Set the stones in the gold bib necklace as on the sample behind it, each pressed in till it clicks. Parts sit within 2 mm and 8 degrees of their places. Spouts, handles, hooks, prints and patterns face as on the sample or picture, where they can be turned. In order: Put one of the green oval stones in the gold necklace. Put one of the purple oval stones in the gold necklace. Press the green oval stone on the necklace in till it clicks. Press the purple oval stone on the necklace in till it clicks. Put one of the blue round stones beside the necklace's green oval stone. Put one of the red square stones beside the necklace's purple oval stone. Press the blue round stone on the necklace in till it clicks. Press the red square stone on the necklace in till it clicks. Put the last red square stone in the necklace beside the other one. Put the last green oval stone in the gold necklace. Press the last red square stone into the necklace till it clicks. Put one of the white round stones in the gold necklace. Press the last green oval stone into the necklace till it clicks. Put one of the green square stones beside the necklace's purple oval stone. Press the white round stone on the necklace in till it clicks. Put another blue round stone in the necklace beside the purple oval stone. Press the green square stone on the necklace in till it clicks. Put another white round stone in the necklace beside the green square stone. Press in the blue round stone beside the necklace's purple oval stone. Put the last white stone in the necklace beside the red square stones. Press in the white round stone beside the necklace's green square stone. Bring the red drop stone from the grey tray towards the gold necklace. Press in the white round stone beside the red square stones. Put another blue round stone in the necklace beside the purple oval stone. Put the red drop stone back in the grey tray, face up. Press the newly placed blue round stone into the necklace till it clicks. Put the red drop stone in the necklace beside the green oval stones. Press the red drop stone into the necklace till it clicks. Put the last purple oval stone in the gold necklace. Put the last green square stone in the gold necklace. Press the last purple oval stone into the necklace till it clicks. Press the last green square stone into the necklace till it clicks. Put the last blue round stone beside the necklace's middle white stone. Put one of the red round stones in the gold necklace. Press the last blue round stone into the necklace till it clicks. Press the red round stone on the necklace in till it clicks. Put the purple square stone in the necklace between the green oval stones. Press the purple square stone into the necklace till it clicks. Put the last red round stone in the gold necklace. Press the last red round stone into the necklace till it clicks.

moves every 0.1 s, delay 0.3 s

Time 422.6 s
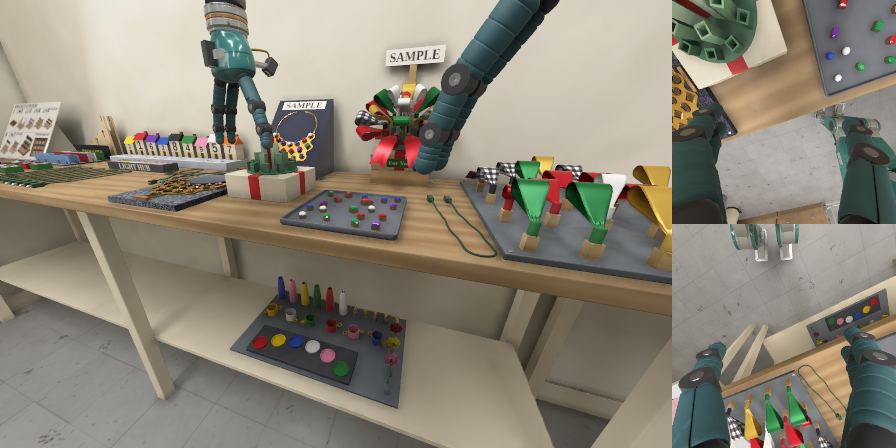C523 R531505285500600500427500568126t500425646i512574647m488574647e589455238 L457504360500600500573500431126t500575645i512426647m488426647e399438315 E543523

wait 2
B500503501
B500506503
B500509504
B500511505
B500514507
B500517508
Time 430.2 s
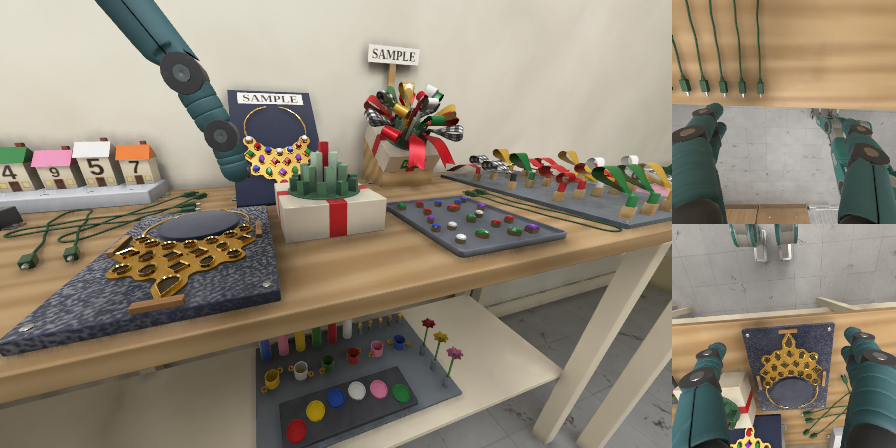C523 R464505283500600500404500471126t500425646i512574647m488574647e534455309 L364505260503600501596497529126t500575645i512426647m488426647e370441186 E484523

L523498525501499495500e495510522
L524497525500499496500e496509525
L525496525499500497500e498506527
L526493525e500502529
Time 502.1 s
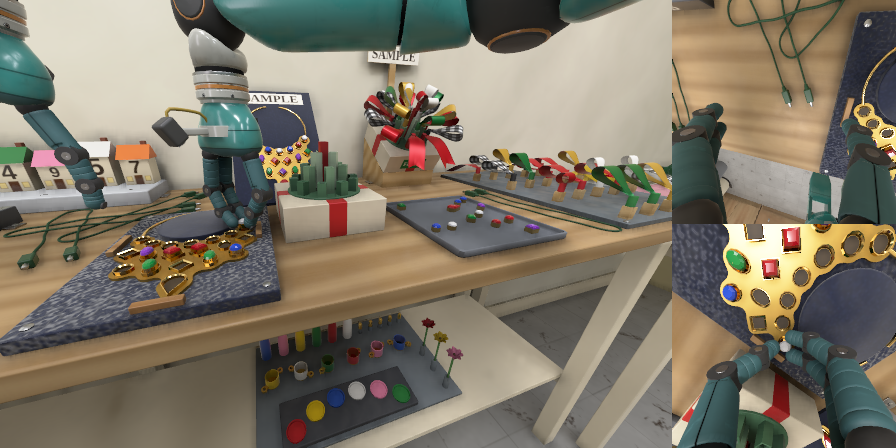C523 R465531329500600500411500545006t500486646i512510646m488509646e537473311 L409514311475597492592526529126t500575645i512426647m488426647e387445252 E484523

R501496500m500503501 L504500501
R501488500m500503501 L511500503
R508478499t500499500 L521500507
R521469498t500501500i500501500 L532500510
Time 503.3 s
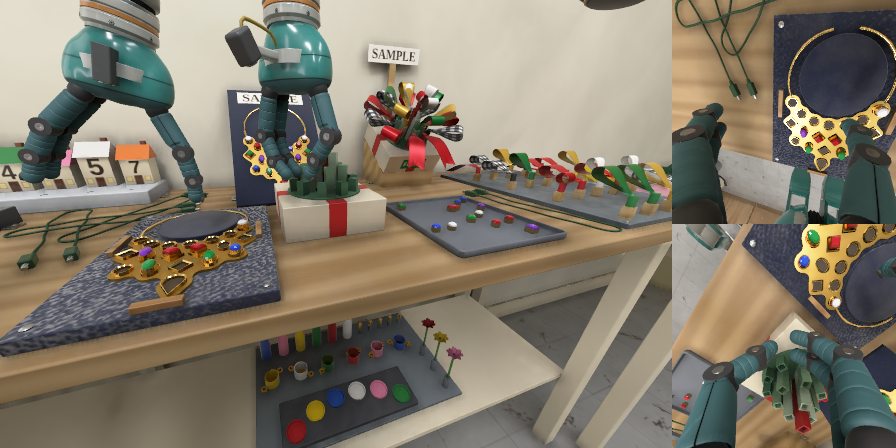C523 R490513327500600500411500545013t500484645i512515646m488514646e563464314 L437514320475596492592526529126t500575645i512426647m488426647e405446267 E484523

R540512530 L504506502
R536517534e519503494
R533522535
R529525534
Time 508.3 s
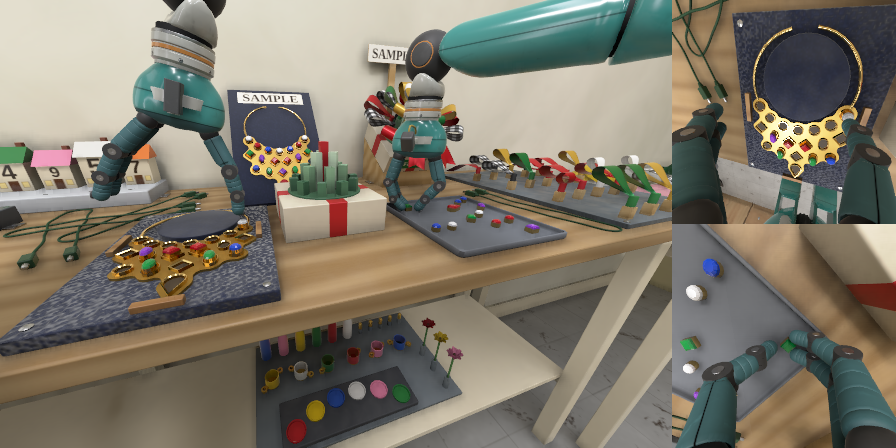C523 R534535359500600500411500546012t500485645i512514646m488513646e589473308 L446521324475597492592526529126t500575645i512426647m488426647e414451273 E484523

Rt500502499i500498499m500499499
Ri500499499
hold
hold
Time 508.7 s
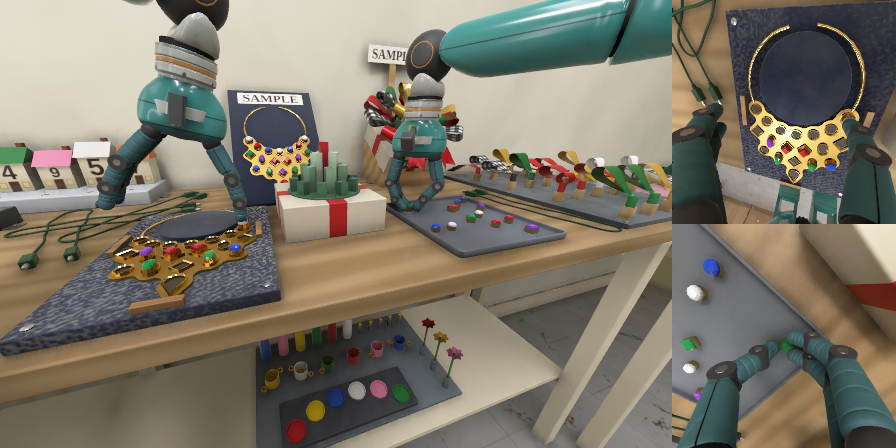C523 R534535359500600500411500546007t500486646i512510647m488510647e589473308 L446523324475597493592526529126t500575645i512426647m488426647e414452273 E484523

R499491500 L499514499t500499501
R497481498500501500500e500488501 L497523498
R489472488500505500500 L496523498
R480469476500508500500 L497520498
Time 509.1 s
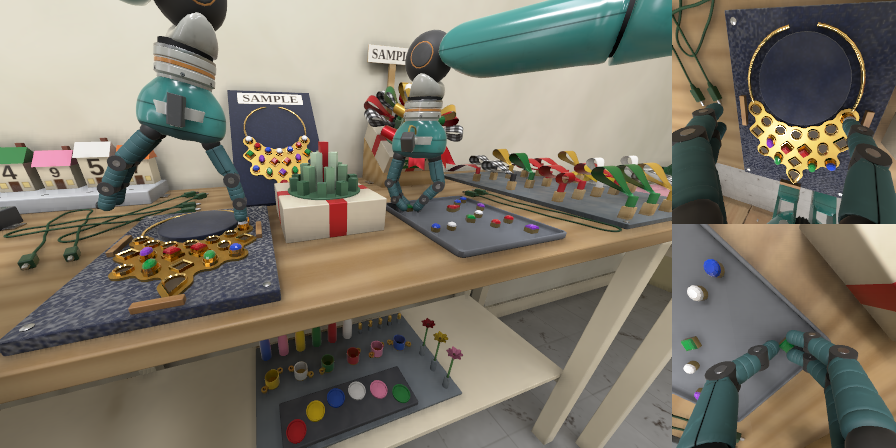C523 R534535359500600500411500546007t500486645i512511646m488510646e589473308 L446523324476597493592525529126t500576645i512426647m488426647e413452273 E484523

R473472468500510500500 L499511499
R469477464499512500500 L500501499
R465483462499512500500 L499487497
R463487461500511500500 L495475495t500499501
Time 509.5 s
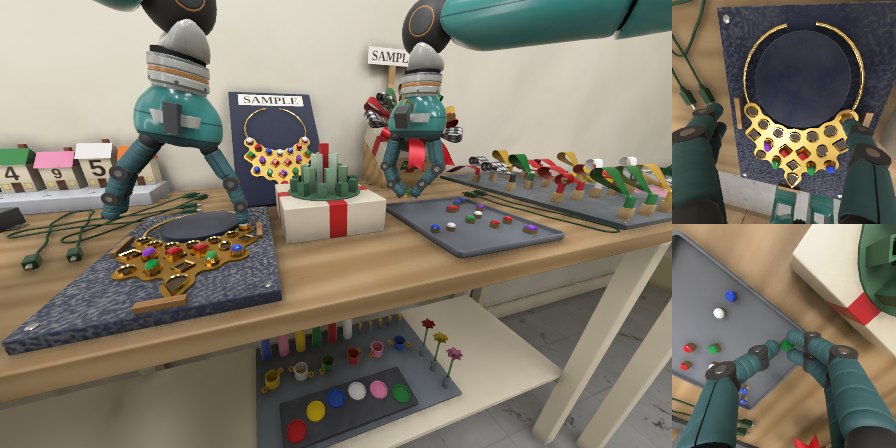C523 R530525353500600500414500552007t500487645i512511647m488510646e589468308 L446525325481598496593519530126t500576645i512426647m488426647e410454272 E484523

R459492463500511500500e476496508 L485472490
R456497466499511500500e469498509 L473479485
R452502472499510500500e461502509 L461490480t500500499
R449503477500509500500e456503508 L453496477
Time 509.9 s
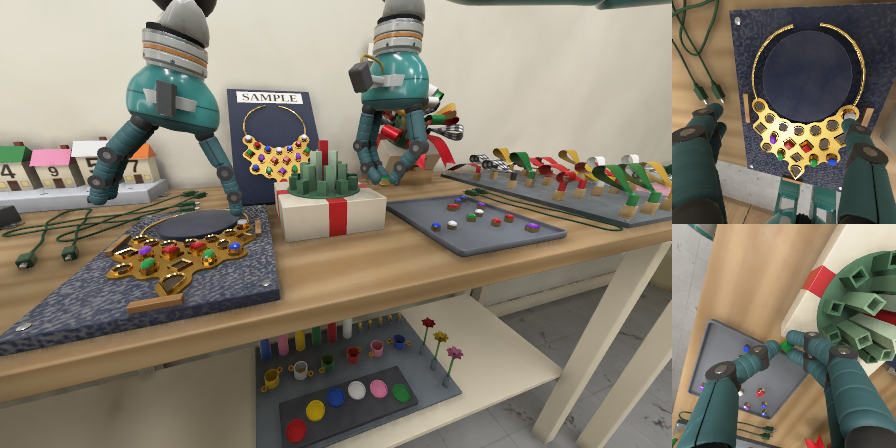C523 R517517338500600500423500564007t500487645i512511647m488510646e585466309 L445521323478597493593524529126t500575646i512426647m488426647e411450271 E484523

R447506481499509501500e452504506 L450500474
R447507484499508501500 L450501473t500501500
R447507486500508500500 L450500474e467493463
R446509487500508500500 L450500475
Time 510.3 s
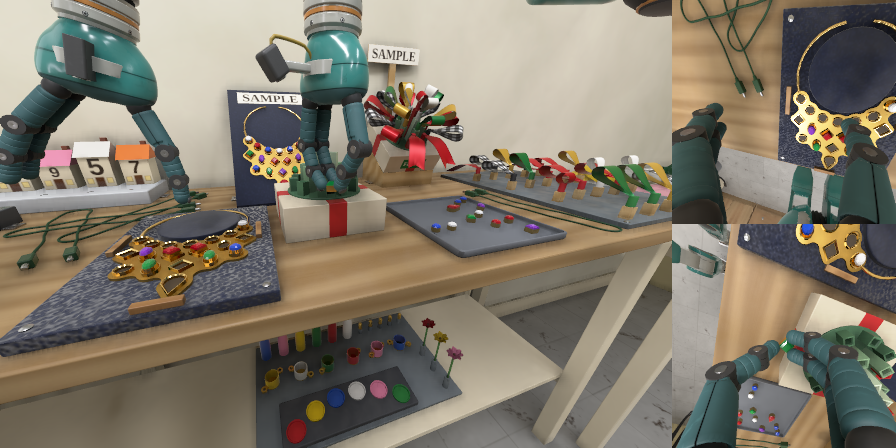C523 R495516323501600500435500576007t500487645i512511647m488510646e569466313 L430513315475597493592526529126t500574646i512426647m488426647e398445262 E484523

R446510488500508501500 L451500475
R447511488500508501500 L453501476
R448510488501508500500 L460500479
R450510488501508500500 L468500483
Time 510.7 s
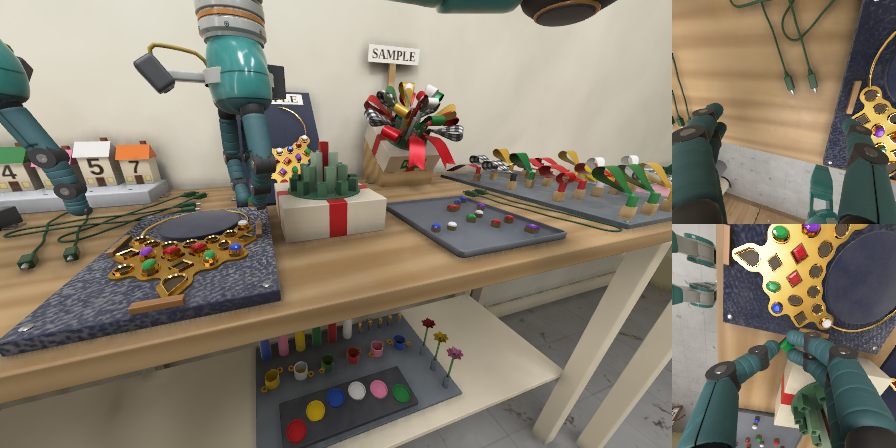C523 R475519317501600500444501583007t500487645i512511647m488510646e546468313 L411513304475597493592526529126t500575646i512426647m488426647e383443246 E484523

R457509489500507501500 L477500488
R466509492500505501500 L486500493
R478508496500504501500 L494500497
R489507498
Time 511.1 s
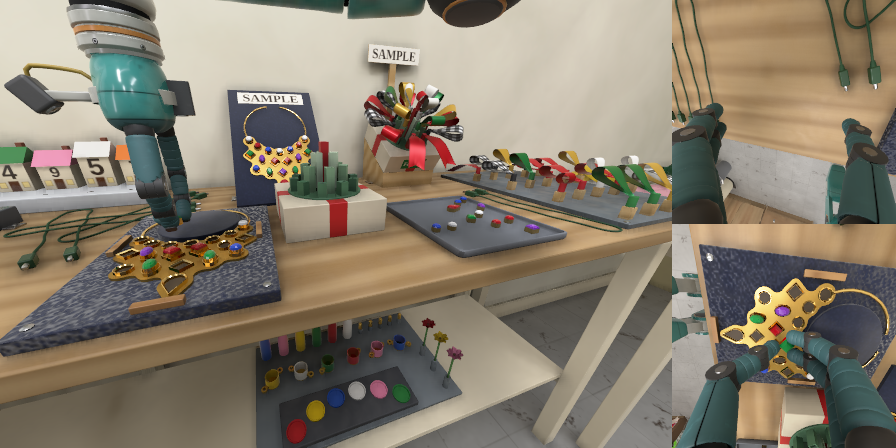C523 R452523312501600500455501589007t500487645i512511647m488510646e523470306 L392514294476597493592525529126t500575646i512426647m488426647e374444232 E484523

R496504499
R499502500
hold
R500501500
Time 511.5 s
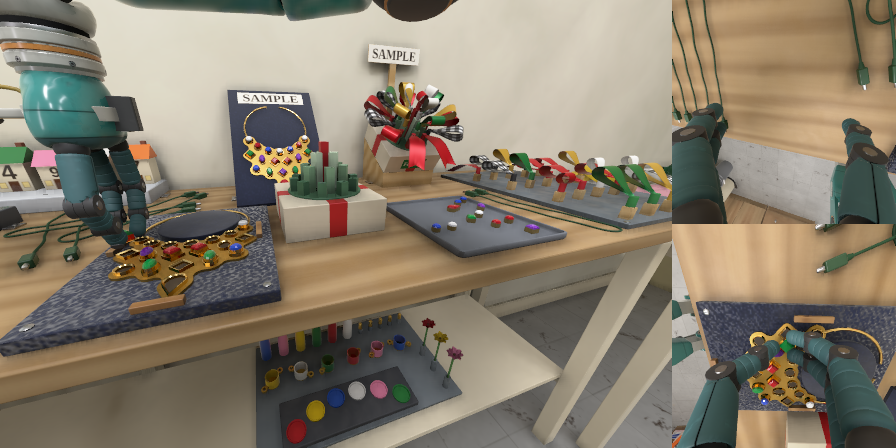C523 R438527309500600499462501592007t500487645i512511647m488510646e513471299 L386514292476597492592526529126t500575646i512426647m488426647e373444228 E484523

hold
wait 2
R500503500
R500506501
R500507500
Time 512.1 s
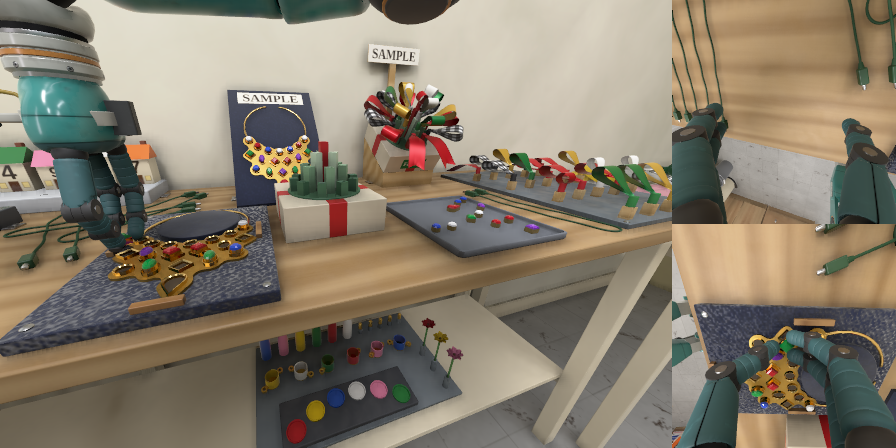C523 R438528308500600500461500592007t500487645i512511647m488510646e512471299 L387514292475597492592526529126t500575646i512426647m488426647e373444229 E484523

R500506500
R500505500
R500503500
hold
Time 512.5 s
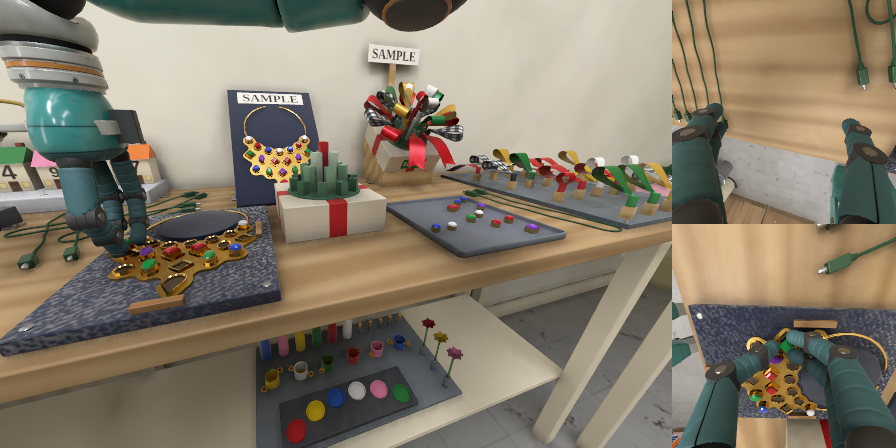C523 R438530308500600500461500592007t500487645i512511647m488510646e512472299 L387514292475597492592526529126t500575646i512426647m488426647e373444229 E484523

hold
Rt500501500
Ri500499500m500499500
Rt500499500i500501500m500501500
Rt500498500i500502500m500503500
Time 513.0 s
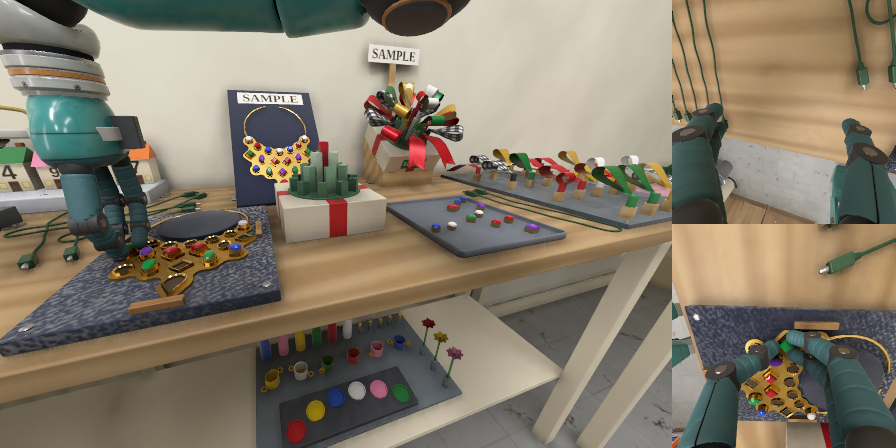C523 R438531309500600500461500592007t500487645i512511647m488510646e512473299 L387514292475597492592526529126t500575646i512426647m488426647e373444229 E484523

Rt500497500i500504500m500504500
Rt500497500
Rt500499500i500503500m500503500
Ri500502500
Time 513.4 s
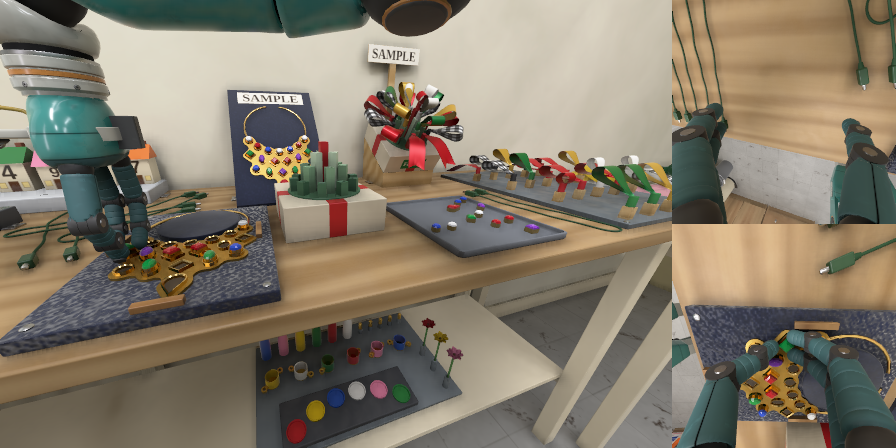C523 R438531308500600500461500592009t500485645i512512647m488511646e512473299 L387514292475597492592526529126t500575646i512426647m488426647e373444229 E484523

Rm500502500
R503493500e503492503
R510487501500501500500m500502501 L501500501
R526487502501503500500 L509500503
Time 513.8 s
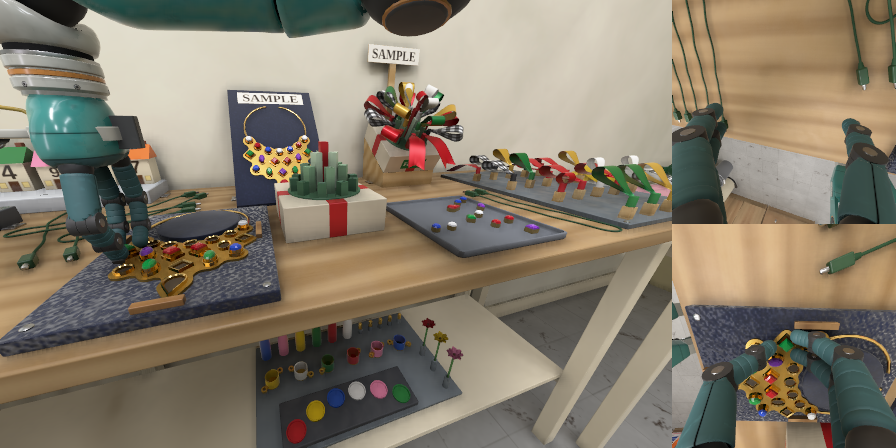C523 R438531308500600500461500592015t500483645i512515647m488514646e512473299 L387514292475597492592526529126t500575646i512426647m488426647e373444229 E484523

R543492502500504500500 L519500506
R553494503500505500500t500499500 L533500511e511497522
R556495503499506499500 L543500515e516496529
R556495503499506499500 L548501516
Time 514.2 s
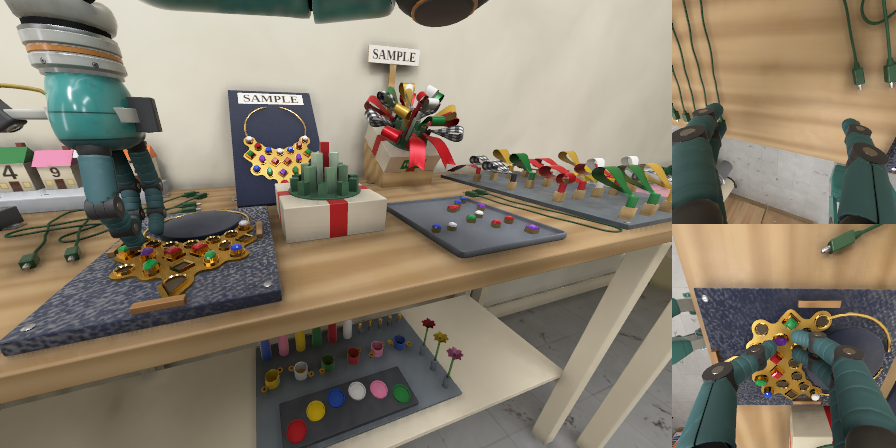C523 R446527309500600501464499593016t500483645i512516647m488516647e518471303 L389514293475597492592526529126t500575646i512426647m488426647e374444230 E484523

R554495504500505500500 L547502516
R554497506500505500500 L541505513
R555498508499505499500e554496503 L532507510
R554500510499505499500 L520508507
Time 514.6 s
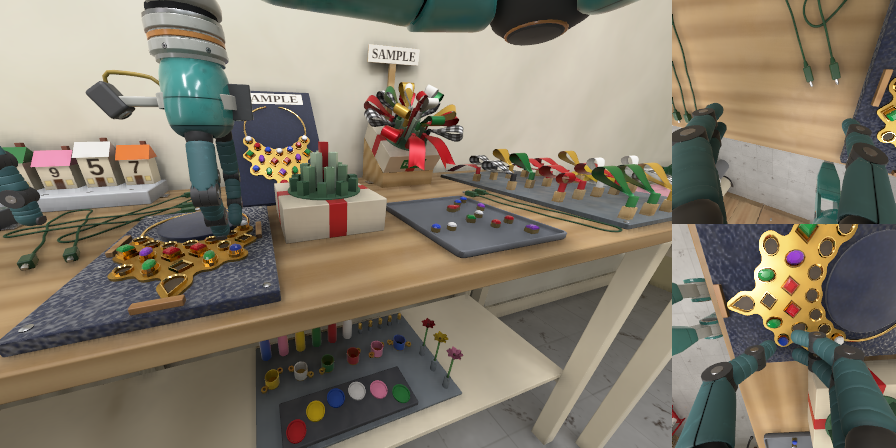C523 R470524310499600500472499596017t500483645i512516647m488516647e542471312 L407514299475597492592526529126t500575646i512426647m488426647e380443241 E484523

R554501512500505499500 L510508503
R553501513500505500500 L503505501
R553501514499505500500 L500503500
R553501515499505499500
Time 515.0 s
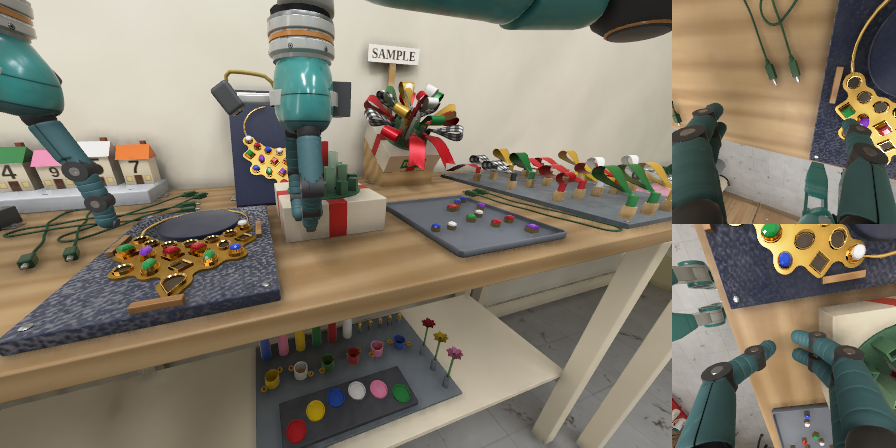C523 R494524314500600500480500598017t500482645i512516647m488516647e566470313 L419517303475596492592526529126t500575646i512426647m488426647e387445252 E484523

R552503518500505499500
R549506522500505500500e539492481
R545508524500504500500
R537510523500503499500
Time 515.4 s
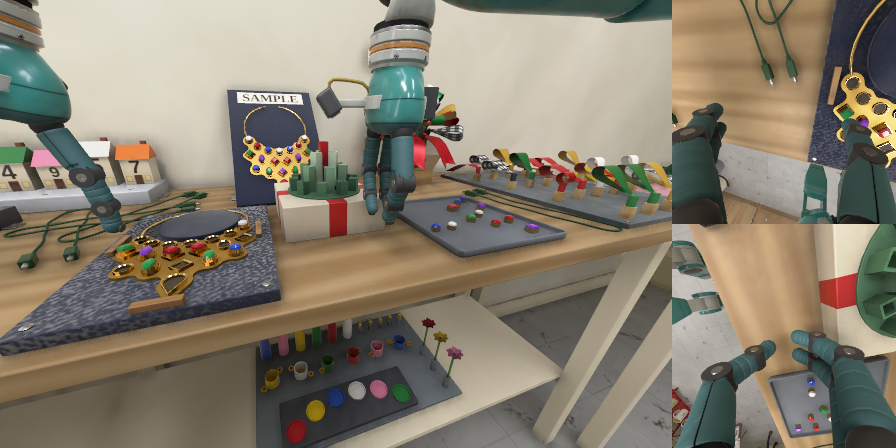C523 R514524320500600500486500599017t500482645i512516647m488516647e588469308 L420518303475597492592526529126t500575646i512426647m488426647e387446252 E484523

R527512520500502499500
R516510514
R508508507501501500500
R504506503
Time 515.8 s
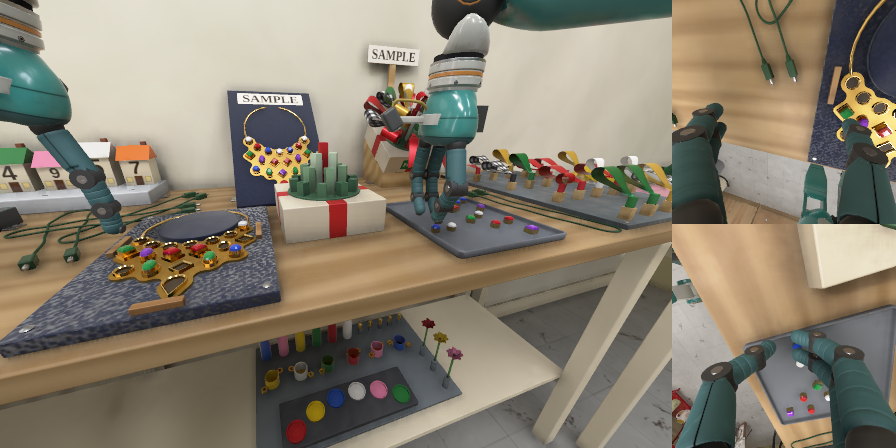C523 R535529331500600500493500600017t500482645i512516647m488516647e602467301 L420518303475597492592526529126t500575646i512426647m488426647e387446252 E484523

hold
hold
hold
hold
